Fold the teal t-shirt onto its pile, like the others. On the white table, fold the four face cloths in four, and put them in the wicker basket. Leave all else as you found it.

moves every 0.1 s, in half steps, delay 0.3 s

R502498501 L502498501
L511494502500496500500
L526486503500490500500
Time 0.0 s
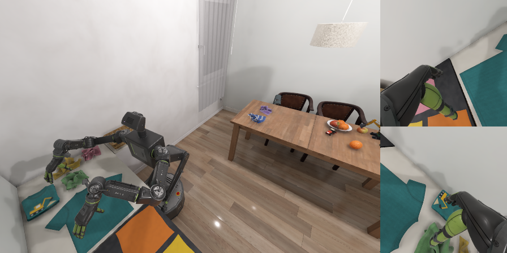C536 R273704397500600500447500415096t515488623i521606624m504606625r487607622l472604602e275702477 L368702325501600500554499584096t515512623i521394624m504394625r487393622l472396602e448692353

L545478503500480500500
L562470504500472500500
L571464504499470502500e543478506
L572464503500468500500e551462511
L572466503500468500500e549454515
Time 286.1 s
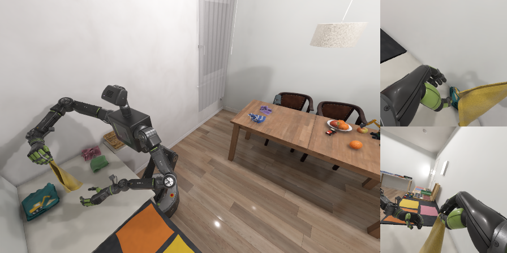C536 R291656389561572468533440427000t516547622i522557625m503555624r487551621l472553609e265616491 L333707364403509524524500597041t515481624i521425625m504424625r487425622l472422610e462704385

L458496505t500495500i500504500m500501500e454514503
L472498505t500501500i500501500m500502500e467510504
L478498506t500494499i500503499e472508500
L472500509t500502500i500499500e467508502
L462502513e459510504
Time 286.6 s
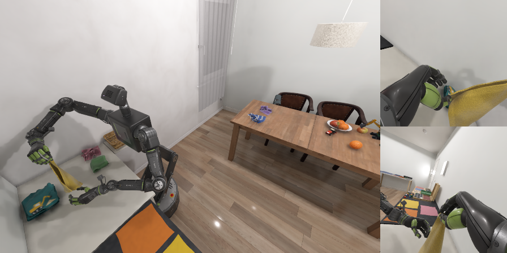C536 R291656390562572468533440427000t516547622i522557625m503555624r487551621l472553609e265616491 L316707366404508527527500596032t515476624i521429625m504427625r487428622l472426610e445711385

L458502513e455510506
L459502511e457510507
L468500511
L479500509
R504496500 L491498504
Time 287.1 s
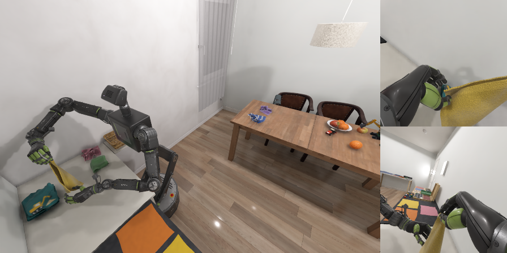C536 R291656390562572468532440427000t516547622i522557625m503555624r487551621l472553609e265616491 L306707369404508527527500596033t515477624i521429625m504428625r487428622l472426610e435713386

hold
hold
hold
hold
hold
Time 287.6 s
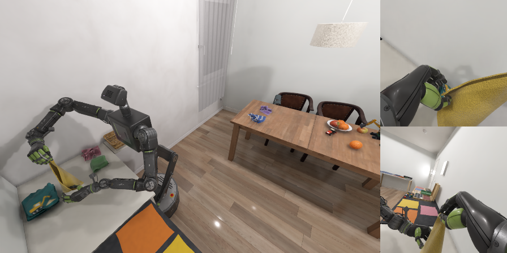C536 R291656389562572468532440427000t516547622i522557625m503555624r487551621l472553609e265616491 L301708370404509527527500596033t515477624i521429625m504428625r487428622l472426610e429714387

hold
hold
hold
L503498499
hold
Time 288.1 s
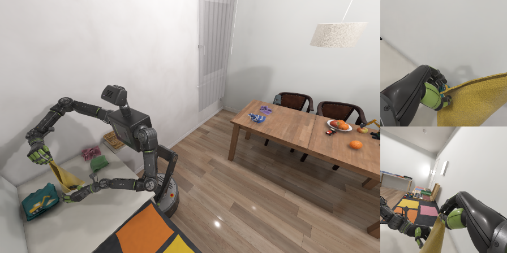C536 R291656389562572468532440427000t516547622i522557625m503555624r487551621l472553609e265616491 L301708370404509527527500596033t515477624i521429625m504428625r487428622l472426610e429714387

hold
L504498500
hold
hold
hold
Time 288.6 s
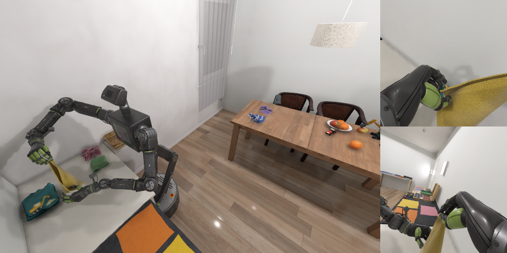C536 R291656389562572468532440427000t516547622i522557625m503555624r487551621l472553609e265616491 L302708370404509527527500596033t515477624i521429625m504428625r487428622l472426610e429714387

hold
hold
hold
hold
hold
hold
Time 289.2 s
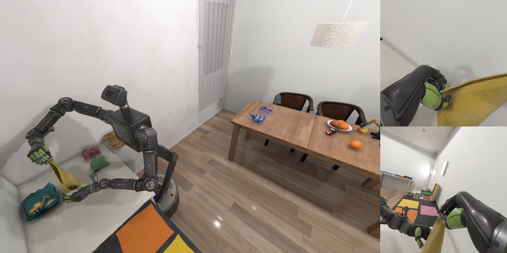C536 R291656389562572468532440427000t516547622i522557625m503555624r487551621l472553609e265616491 L302708370404509527527500596033t515477624i521429625m504428625r487428622l472426610e430714387

hold
hold
hold
hold
L502500501t500499500i500501500r500506500l500506500
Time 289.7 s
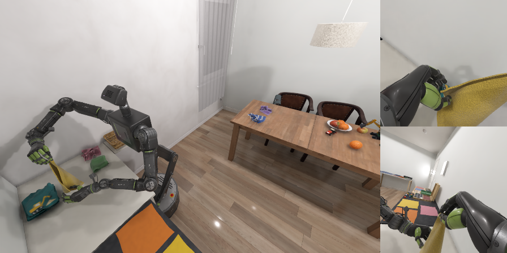C536 R291656389562572468532440427000t516547622i522557625m503555624r487551621l472553609e265616491 L302708370404509527527500596033t515477624i521429625m504428625r487428622l472426610e430714387

Lt500494499i500504499m500502500
Lt500496500i500505500m500504500
Lm500504500
Lt500502500i500499500m500499500r500502500l500502500
Lt500493499i500503500m500502500r500503500l500503500
Lt500499500i500501500r500499500l500500499
Lt500495499i500504499r500502500l500502500
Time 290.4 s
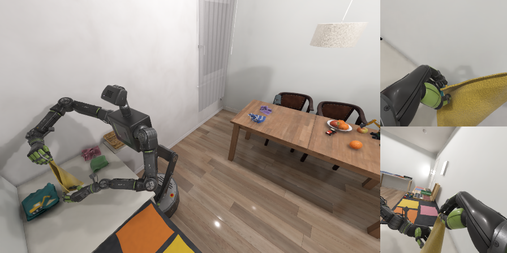C536 R291656389562572468532440427000t516547622i522557625m503555624r487551621l472553609e265616491 L302708370404509527527500596025t515473624i521433625m504432625r487434622l472432610e429715388

Lt500503501i499500500m500499500r500499500l500499500
Lt500496500i500503500m500501500r500504500l500503500
Lt500499501i500501501m500504500r500501500l500501500
Lt500495499i500502500m500503500r500503500l500503500
Lt500501500m500503500r500499500l501500500
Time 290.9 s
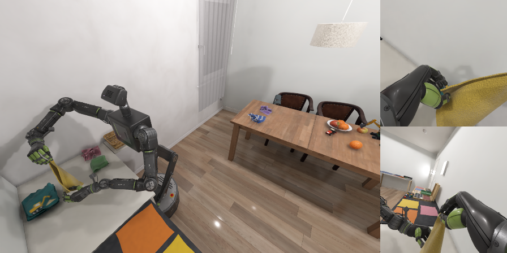C536 R291656389562572468532440427000t516547622i522557625m503555624r487551621l472553609e265616491 L302708370404509527527500596021t515471624i521435625m504433625r487436622l472434609e429715388

Lt500496499i500503499m500501500r500504500l501504500
Lt500499501i500503500m500504500r500501500l500502500
Lt500496499m500501499r500504500l500503500
Lt499500501m500503500r500499500l500499500
Lt500495499i500502500r500504500l500503500
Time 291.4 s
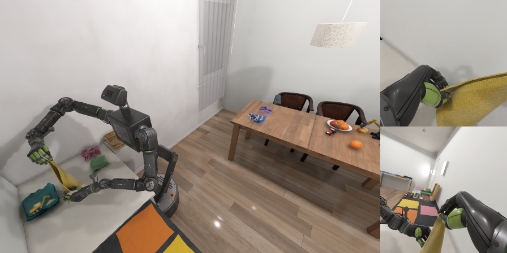C536 R291656389562572468532440427000t516547622i522557625m503555624r487551621l472553609e265616491 L302708370404509527527500596014t515467623i521438625m504437625r487439622l473437609e430715388

Lt500502501i500500501r500499500l500499500
Lt500496499i500503499r500505500l500505500
Lt500500501i500502500m500503500r500501500l500501500
Lt500494498i500504498m500502499r500504500l500505500
Lt501487496i500507498m500504499r500503500
Lt502481492i499510496m500505498r500504500l500504500
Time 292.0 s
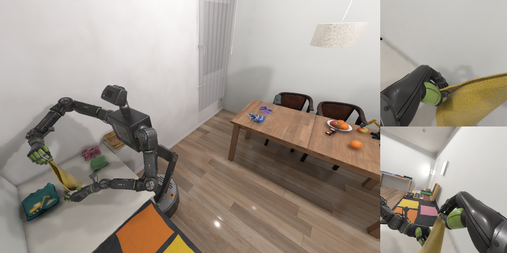C536 R291656389562572468532440427000t516547622i522557625m503555624r487551621l472553609e265616491 L302708370404509527527500596007t515464624i521442625m504440625r487443622l472441609e430715388

hold
hold
Lt502486494i500510497
hold
Lm500503499
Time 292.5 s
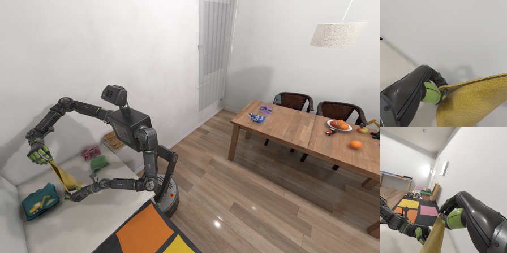C536 R291656389562572468532440427000t516547622i522557625m503555624r487551621l472553609e265616491 L302708370404509527527500596000t515458622i520444624m504444624r487447622l472445609e430715388

Lt502485494i499510496m500504499r500501500l500501500
hold
Li499511496
hold
Lt502484493r500501500
Ll501501500
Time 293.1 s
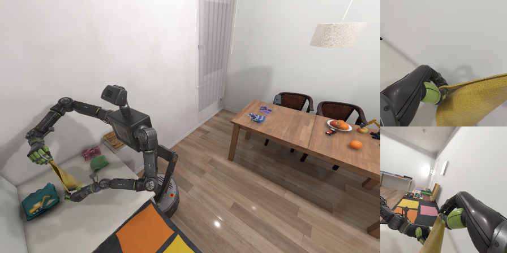C536 R291656389562572468532440427000t516547622i522557625m503555624r487551621l472553609e265616491 L302708370404509527527500596000t515458622i520444625m504445624r487448622l472446609e429715388

hold
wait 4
B500500504
B499499515
B498499529
B498498544
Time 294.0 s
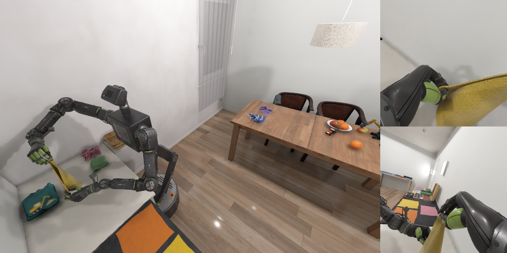C536 R291656389562572468532440427000t516547622i522557625m503555624r487551621l472553609e265616491 L302708370404509527527500596000t515458623i520444625m504445624r487449622l473447609e429715388

L504498500 B497498555
B496497565
Lm501504498 B496497571
B496497574
B496497573
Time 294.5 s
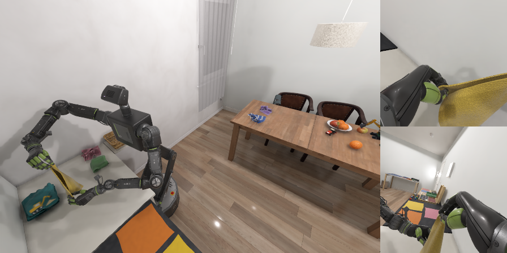C536 R301656379565572476541440432000t516547622i522556625m503555624r487551621l472553609e263616476 L314708361402509515515500599000t515458622i520444625m504445624r487449622l473447609e439715394

Lm500504498 B496497569
Lt502484494 B496497564
B497498555
B498498543
B499499529
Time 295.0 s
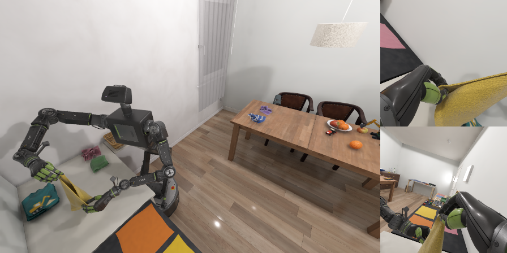C536 R328656362569572494558440445000t515547621i522556625m503555624r487551621l472553609e265616446 L345708348401509489488500599000t515457622i521444625m505445624r487449622l473447609e457715413

Li500513495m500505498 B499500514
hold
Lt502484493
Lr500501500l500501500
hold
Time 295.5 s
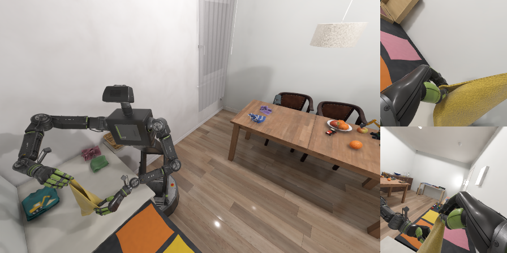C536 R344656356569572504565440454000t515547621i522556625m503555624r487551621l472553609e270616430 L363708344404509475474500597000t515457623i521444625m504445625r487449622l473447609e464715425

hold
hold
hold
hold
hold
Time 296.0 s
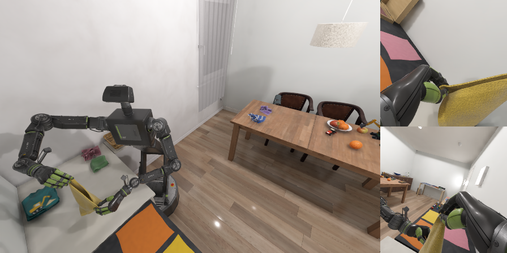C536 R343656356569572503565440454000t515547621i522556625m503555624r487551621l472553609e270616430 L362708344404509475475500597000t516457623i522444625m504445625r487450622l473448609e464715424

hold
hold
hold
hold
hold
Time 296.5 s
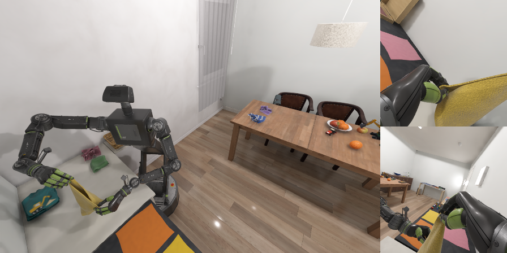C536 R343656356569572504565440454000t515547621i522556625m503555624r487551621l472553609e270616430 L363708344404509475475500597000t516457623i522444625m504445625r487450622l473448609e464715425

hold
hold
hold
hold
hold
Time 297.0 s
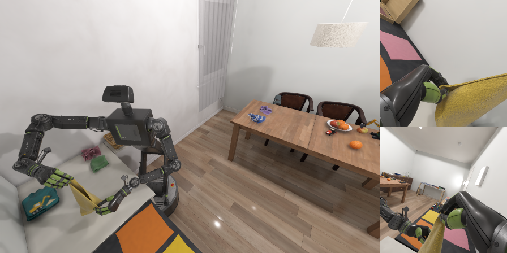C536 R343656356569572504565440454000t515547621i522556625m503555624r487551621l472553609e270616430 L363708344404509475475500597000t516457623i522444625m504445625r487450622l473448609e464715425

hold
hold
hold
hold
hold
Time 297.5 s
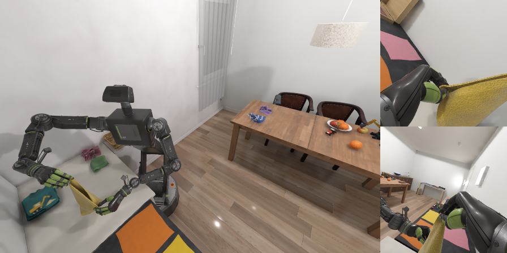C536 R343656356569572504565440454000t515547621i522556625m503555624r487551621l472553609e270616430 L363708344404509475475500597000t516457623i522444625m504445625r487450622l473448609e464715425

hold
hold
hold
hold
hold
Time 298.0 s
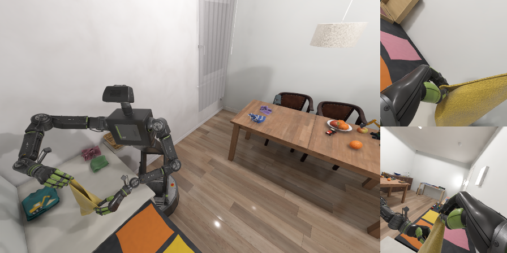C536 R343656356569572504565440454000t515547621i522556625m503555624r487551621l472553609e270616430 L363708344404509475475500597000t516457623i522444625m504445625r487450622l473448609e464715425

hold
hold
hold
hold
hold
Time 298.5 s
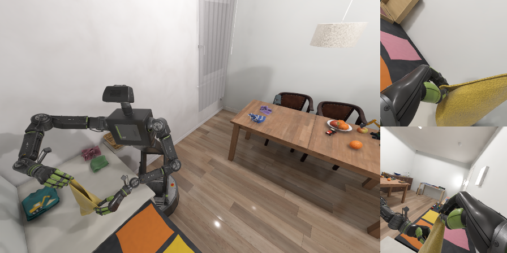C536 R343656356569572504565440454000t515547621i522556625m503555624r487551621l472553609e270616430 L363708344404509475475500597000t516457623i522444625m504445625r487450622l473448609e464715425

hold
hold
hold
hold
hold
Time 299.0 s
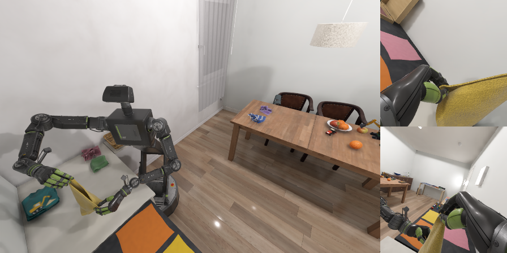C536 R343656356569572504565440454000t515547621i522556625m503555624r487551621l472553609e270616430 L363708344404509475475500597000t516457623i522444625m504445625r487450622l473448609e464715425

hold
hold
hold
R498498508498498503500 L501492503498502496500
R494498515495498509500 L502486504493504492500
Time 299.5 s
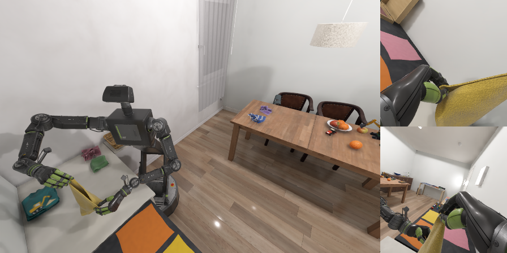C536 R343656356569572504565440454000t515547621i522556625m503555624r487551621l472553609e270616430 L363708344404509475475500597000t516457623i522444625m504445625r487450622l473448609e464715425

R488498521491496511500 L502480504490506485500
R483498525489494515500 L500480507489508482500
R482500527490494517500 L499476509488510481500
R484502528490494517500 L500476507487510479500
R483504529490494517500 L500476507487510479500
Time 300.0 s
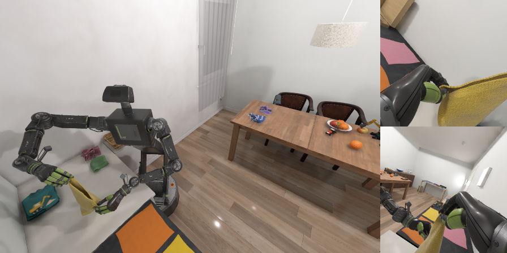C536 R341656359565576502569442458000t515547621i522556625m503555624r487551621l472553609e269615433 L362706345404515477478507597000t516457623i522444625m504445625r487450622l473448609e467712421

R481504528487494518500 L497476510486510480500
R482502527487494518500 L496478511486510480500
R483504529490492517500 L496478511489510480500
R483504529490492517500 L496478511489510480500
R482504527490494517500 L496478511486510480500
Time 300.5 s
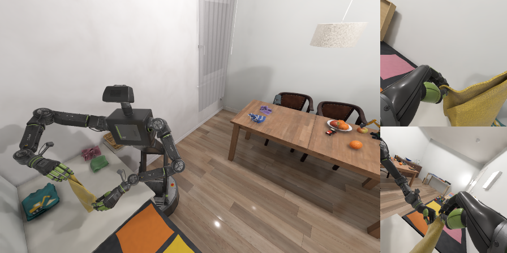C536 R335658366552585496580450467000t515547621i522556625m503556624r487551621l472553609e267611440 L361700347406531483490522597000t516457623i522444625m504445625r487450622l473448609e473701411

R482506527490494517500 L494478510486510480500
R484508528488494516500 L493478512489510480500e505448464
R483508529488494516500 L493478512489510480500e504446465
R481506528490494517500 L492478514486510480500e501450470
R481506528490494517500 L492480514486510480500
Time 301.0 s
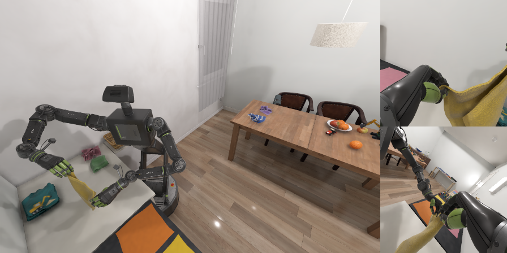C536 R329660372539592490589460477000t515547621i522556625m503556624r487551621l472553609e266609447 L360696350412546487504534594000t516457623i522444625m504446625r487450622l473448609e476690402

R484510528490494517500 L492480514487510479500
R484510528490494517500 L492480514489510480500
R483508529490494517500 L489480515488510481500
R483510529488494516500 L489480515486510480500
R483510529488494516500 L490480517486510480500
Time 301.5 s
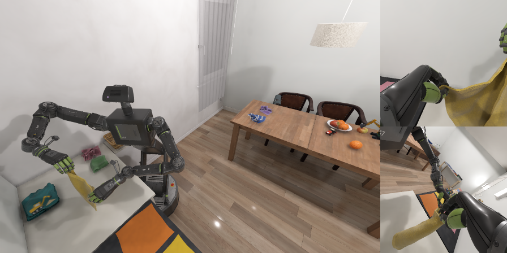C536 R324664379525595482595472485000t515547621i522556625m503556624r487551621l472553609e264608456 L357691353422561488520542589000t516457623i522444625m504446625r487450622l473448609e476677394

R481510528489494519500e495506529 L490480517488510481500
R482510527489494519500e496506530 L489482515489510480500
R484512528490494517500e498504531 L489482515487510479500
R483512529490494517500e500502532 L491482516486510480500
R483512529490494517500e500500532 L488480516486510480500
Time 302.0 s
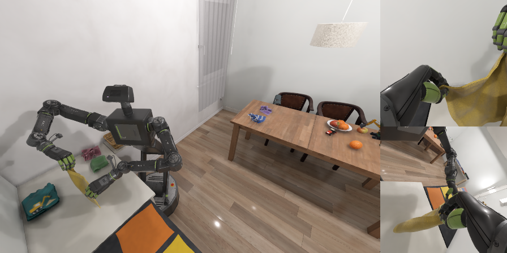C536 R318667386511596473599487493000t515548621i522556625m503556624r487551621l472553609e262609465 L354687357433573487536547581000t516457623i522444625m504446625r487450622l473448609e473665388

R483514529490494517500e502498533 L487480518489508480500
R481514528490494517500 L487480518489508480500
R481514528490494517500 L487480518486510480500
R483514529490494517500 L487480518486510480500
R483514529488494516500 L486480520486510480500
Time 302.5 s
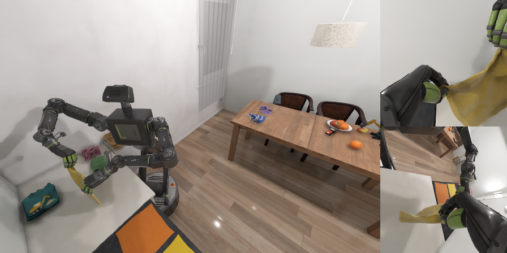C536 R312671393498593464600501499000t515548621i522556625m503556624r487551621l472553609e262610474 L351683361447583483551548571000t516457623i522444625m504446625r487450622l473448609e468651384

R483514529488494516500 L486480520489510480500e463440497
R482514527490494517500 L484480519489510480500e466442499
R485512521492496514500 L487482515488508484500e469454501
R491508516494496510500 L493488512493506489500
R497502510 L499492506
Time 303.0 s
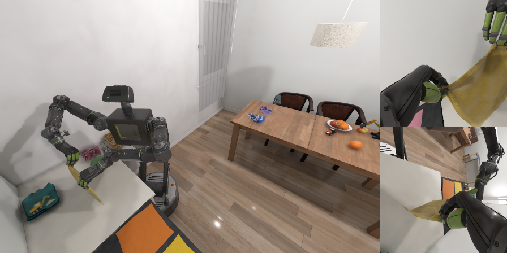C536 R306675399487588454599517504000t515548621i522556625m503556625r487551621l472553609e264609484 L348679365461589477566544560000t516457623i522444625m504446625r487450622l473448609e460637382

L501496503498500499500
R503498502
hold
hold
hold
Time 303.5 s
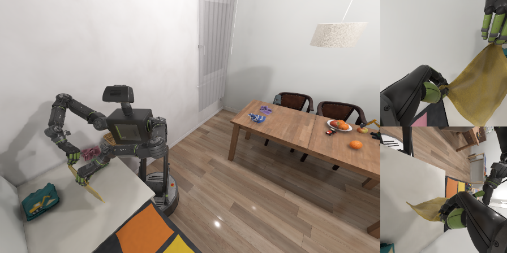C536 R304677402483585451597523505000t516547621i522556625m503556625r487551621l472553609e266608489 L346677367467591474571542556000t517457623i522444625m504446625r487450622l473448609e455630382

hold
R505496503 L502498504
hold
hold
hold
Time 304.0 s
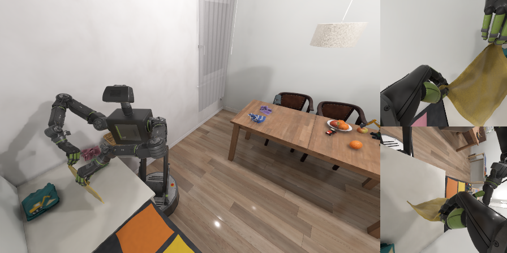C536 R304677402483585451597523505000t516547621i522556625m503556625r487551621l472553609e266607489 L346677367467591474571542556000t517457623i522444625m504446625r487450622l473448609e455630382

hold
hold
hold
hold
hold
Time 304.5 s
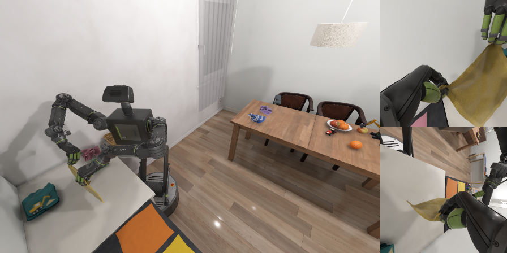C536 R304677402483585451597523505000t516547621i522556625m503556625r487551621l472553609e266607489 L346677367467591474571542556000t517457623i522444625m504446625r487450622l473448609e455630382

hold
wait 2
R502508504 L503506502
R504520505 L505518503
R504532505 L508532502
R504540505 L509540501
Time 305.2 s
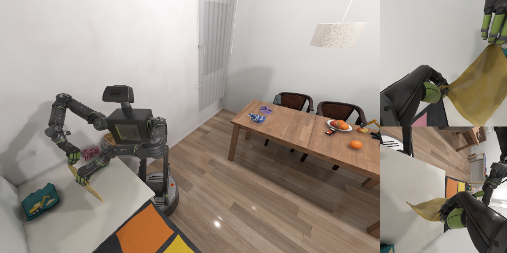C536 R304677402483585451597523505000t516547621i522556625m503556625r487551621l472553609e266607489 L346677367467591474571543556000t517457623i522444625m504446625r487450622l473448609e455630382

R500542500 L505542499
R497538494 L498538492e491528495
R487532483 L489534482e484520495
R479528476 L482530476
R478526474 L478528474
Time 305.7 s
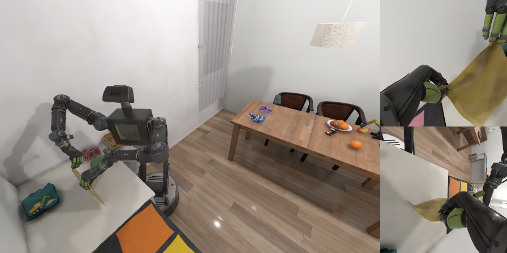C536 R304687402483585451597522505000t516547621i522556625m503556625r487551621l472553609e265608486 L347687366467591474571542556000t517457623i522444625m504446625r487450622l473448609e456638381

R478524474499500502500 L478524474
R478528474 L478528474
R480528475 L480528475
R479528476 L480530475
R479528476 L480530475
